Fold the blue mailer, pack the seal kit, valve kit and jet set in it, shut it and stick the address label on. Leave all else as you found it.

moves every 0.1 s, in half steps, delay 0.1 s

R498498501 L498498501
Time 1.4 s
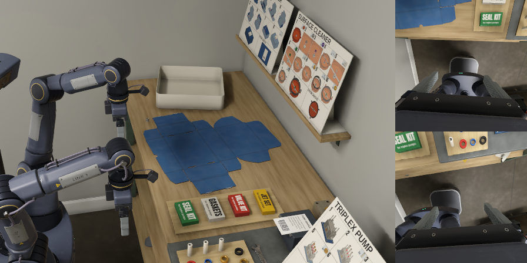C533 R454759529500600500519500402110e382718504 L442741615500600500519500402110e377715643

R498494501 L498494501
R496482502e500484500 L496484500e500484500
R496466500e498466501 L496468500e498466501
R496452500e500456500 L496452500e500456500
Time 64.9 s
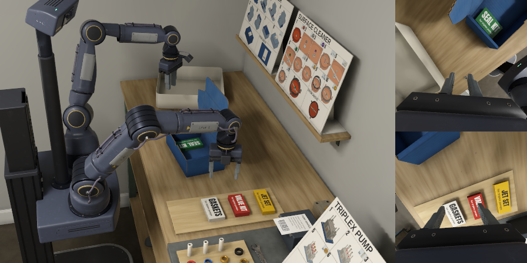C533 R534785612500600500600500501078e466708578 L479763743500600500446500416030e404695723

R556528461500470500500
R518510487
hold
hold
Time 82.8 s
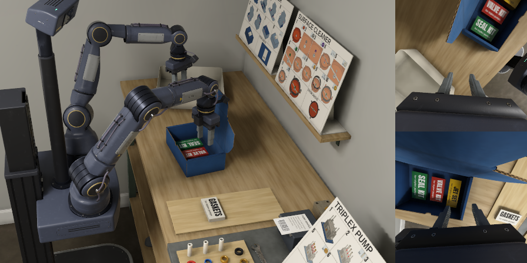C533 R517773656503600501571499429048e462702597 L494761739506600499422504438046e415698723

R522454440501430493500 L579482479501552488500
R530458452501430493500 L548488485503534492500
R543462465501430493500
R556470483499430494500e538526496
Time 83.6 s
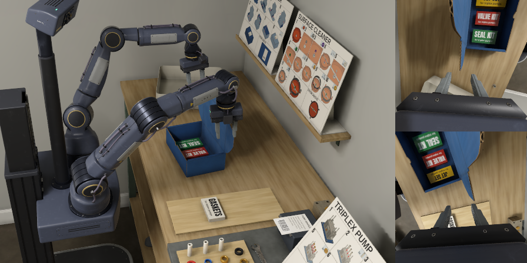C533 R538758644507599509597491524045e473711593 L507758736512599498407510464046e423701723

R512496501
R497498499501498497500
hold
hold
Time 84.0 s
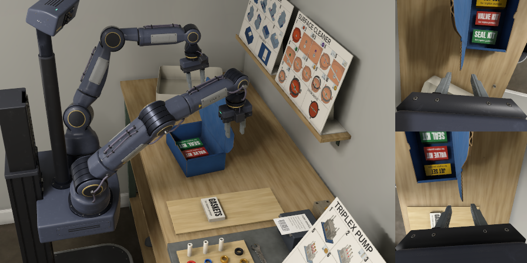C533 R542758644507599510593490536045e474711594 L507758736512599498407511464046e422701723

hold
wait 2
R498498501 L496498500
hold
R496498502
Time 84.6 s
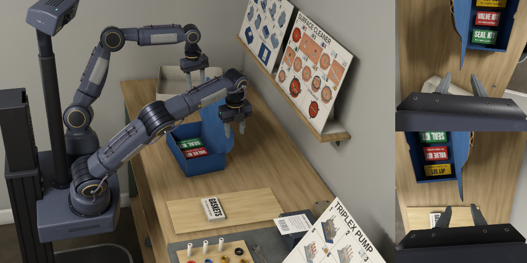C533 R542758645507599510593489535045e474712594 L507758736512599498407510464046e422701723

hold
hold
R493512517 L505512484
R487524531500500500473 L513524471500500500472
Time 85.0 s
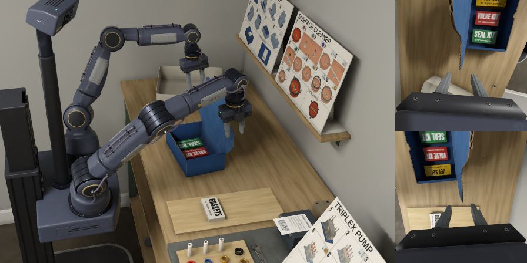C533 R542758645507599510593489535045e474711594 L507758736512599498407510464046e422701723

R487528531 L513528469
R489522523500500500460 L508522476500500500460
R493512513500500500460 L504512485499500498460
R496502504500500500463 L499502494499502498467
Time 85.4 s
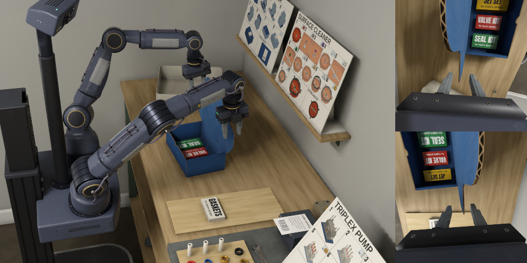C533 R540763651507599510593490535037e474712596 L510763730512599498407510464033e424701721

hold
L497498499500500500500
hold
hold
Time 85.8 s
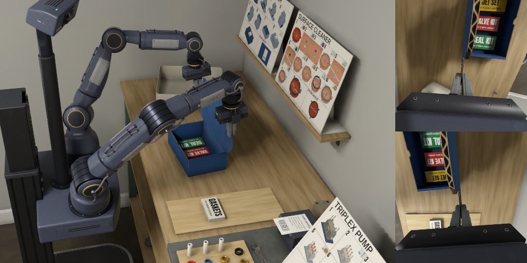C533 R539764652507599510593490536002e475712597 L510764730512599497407510464002e424701721

hold
R496498497500504500500 L497498499500496500500
R483500493500522504500 L485498492497478504500
R468500489500542509500 L470500486495458507500
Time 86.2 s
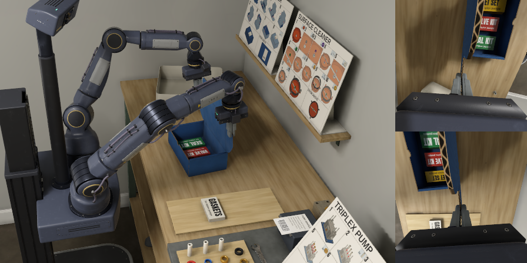C533 R539764652507599510594490533002e474711596 L509764730511599497408509462002e424701721

R457500490503560505500 L461500479495442503500
R455502495506570499500 L463502476496430496500
R456502502506574499500 L468502471495424494500
R462502508507578501500 L476502470494420496500
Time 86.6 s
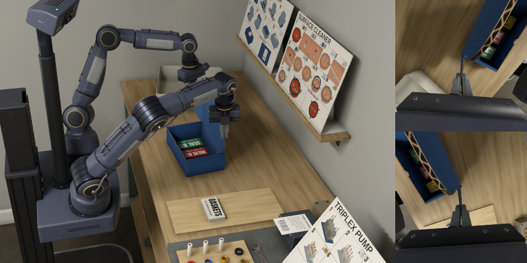C533 R531764650509599510599492488002e465704592 L502765725513599498434508425002e416696718

R465502515506580504500 L484500468493420499500
R467500519506582504500 L488500463493420499500
R469500522506578504500 L493500463492422497500
R472500525508578503500 L496500462494422496500
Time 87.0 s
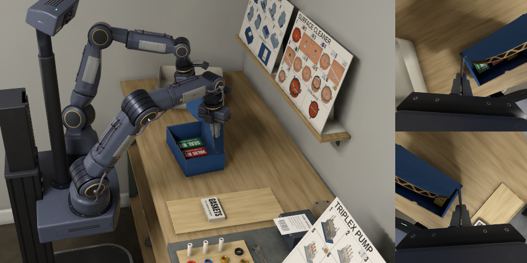C533 R524765653513599508575495435002e459701594 L499765718515599502487504401002e413694714

R471502528511578499500 L498502461494422492500
R470506526513574491500 L496506462495426485500
R469514518518558482500 L488512466498440474500
R467520510520542472500 L479520472503456465500
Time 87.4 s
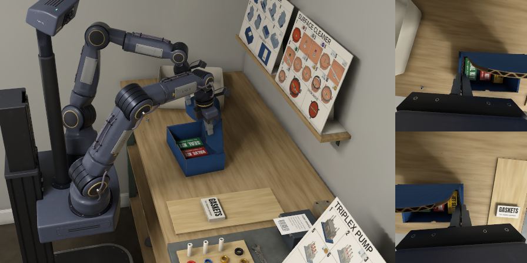C533 R518766659522597507530501404002e452697596 L499766711521597509541499409002e408692710

R465528497520524463500 L471528479511478459500
R465534488519508457500 L468534485516492456500
R470538486516500456500 L470536488516500456500
R475540486514498457500 L473538491517502458524e462496492
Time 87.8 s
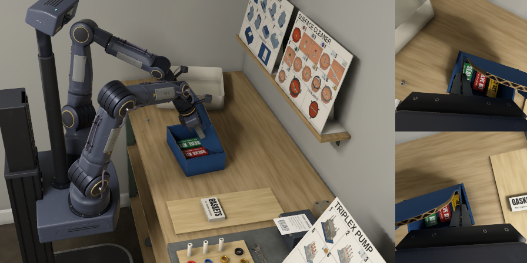C533 R512772658550585517518509402002e440692588 L493773707548585520552491415002e394691712

R480530492511498472500 L480528492511502472500e480496483
R488514495505500488500
hold
R498500501 L498498501500500500500
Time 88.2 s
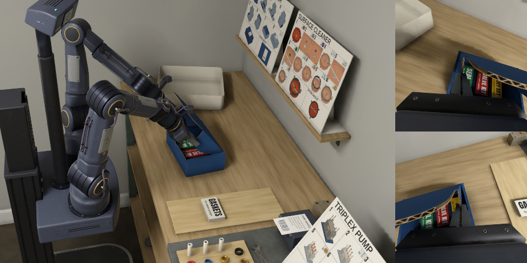C533 R509777657563574522521511403002e437692587 L490778705562574525549488414014e392690710

hold
hold
hold
L474470488501500502500
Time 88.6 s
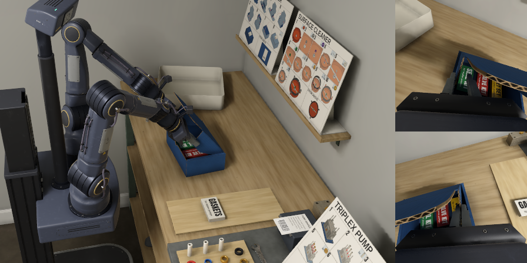C533 R509777657563574522520511403002e437692587 L490778706562574525549488414026e392690710

L450444489503502501500
L445448528
R497502499501500497500 L457470571503502501540
R496512497503500487500 L476488563508508512540
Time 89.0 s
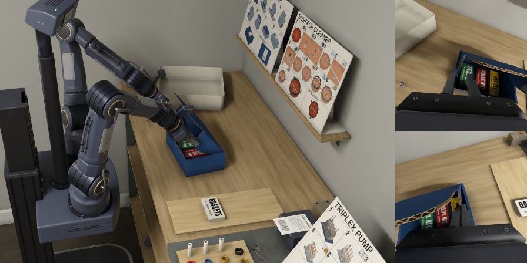C533 R508777657563574522521511403002e437692587 L482769709562574525548489413026e378695726

R493522495506500477500 L491500531514516520540
R491528491509498473500e497496526 L500502513519518524540
R489532492511498472500 L501502511520522526540
R490534494513500471500 L502502513519524529540
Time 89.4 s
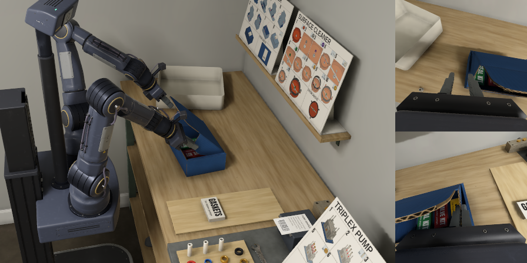C533 R507782656574562526524512404002e437691593 L480769716554580526538504408047e379694724

R491528500513500476524 L503504514518528531536
R494514501507498487500 L502504517517530534500
R482492500 L504504516514536538500
R454460489501498502500 L504504516510538538500
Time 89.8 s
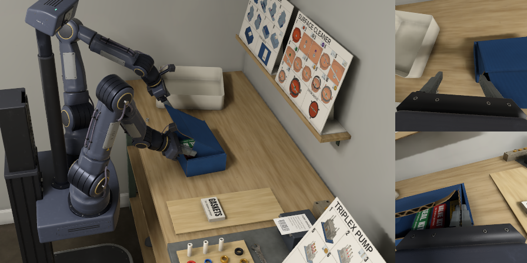C533 R506787655583548529525514404002e442693599 L480770720542587527518521404090e384692720

R447438466 L502504517506540535500
R480444438 L500504518502542530500
R515456432499504503530 L503506519497544530500
R522468460498514505500 L504506521494544528500
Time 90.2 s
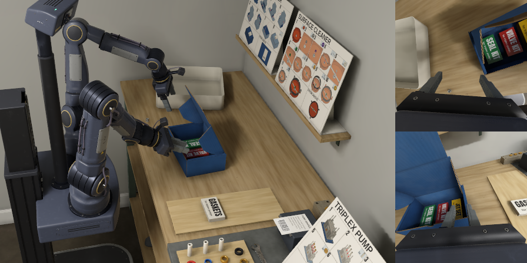C533 R500776646582548530526515405032e429692577 L481771724523595519479524405090e395691713

R513474491499522507500 L502504521488546521500
R508478507499526512500 L500504522484548517500
R507478505502528517500 L500506522479550512500
R506478504502530521500 L501506520477550507500
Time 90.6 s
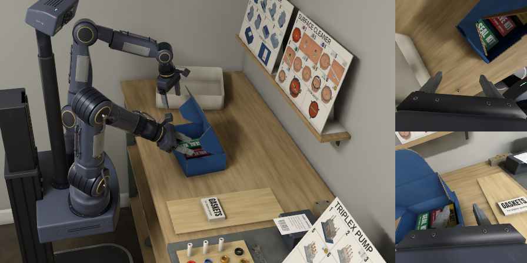C533 R503771644582555516509515402056e429692578 L482773728512599504445510417090e402692714

R506478504504530525500 L501504520476552501500
R506478504508530530500 L501504520472552494500
R506478504512530534500 L501504520469552487500
R506480504514530538500 L500506518466550477500
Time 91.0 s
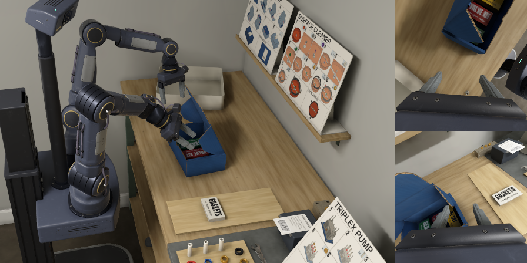C533 R505766645572570502484519403056e430691582 L483774733510597479418496443090e407694719

R507480505518528540500 L518508518467542474500
R507478505521526543500 L563512520474524479500e579534523
R509478504525522546500 L604518520481508489500
R508480503528520547500 L621520518483500493500
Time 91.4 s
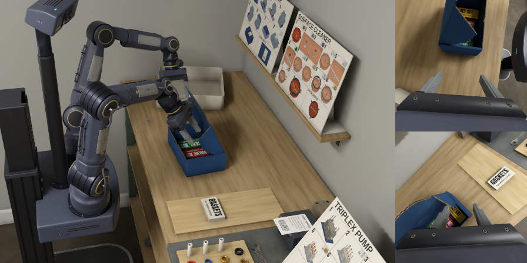C533 R507762646548588501459523412056e434692585 L492776737516588456406500465090e422701725

R506478504532516547500 L599516515486498494500
R504478504536512545500 L550506506
R505478502539508543500 L513498500498500496500
R505478502540506540500 L497496499499500498500
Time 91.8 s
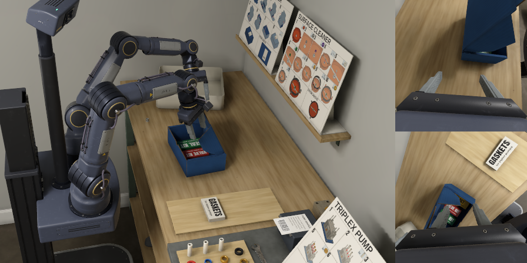C533 R509758647520597516443525422056e438692586 L509779740519584449407499464090e433710729

R506478504545504540500 L497498499
R507480505548500539500
R507478505552498537500
R505478506555498533500
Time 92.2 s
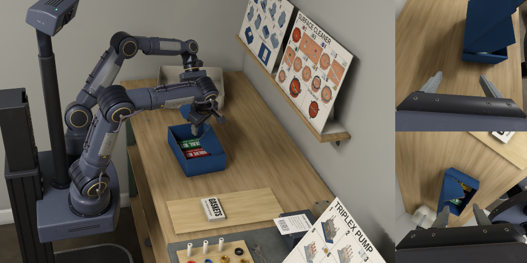C533 R511753648490586550432531434056e447696584 L509779740519584449407500464090e433710729

R507478505560498530500
R507478505566498530500
R507478505570500528500
R507476505577502529500
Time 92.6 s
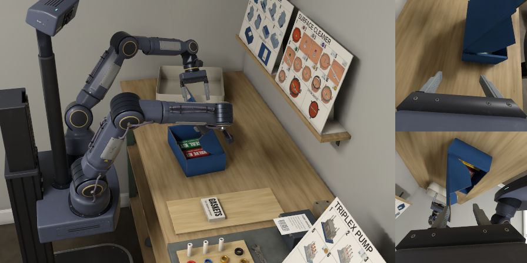C533 R513749649475557578426540447056e454699581 L509779740519584449407500464090e433710729

R506478504571504525500
R503488501538504514500
hold
hold
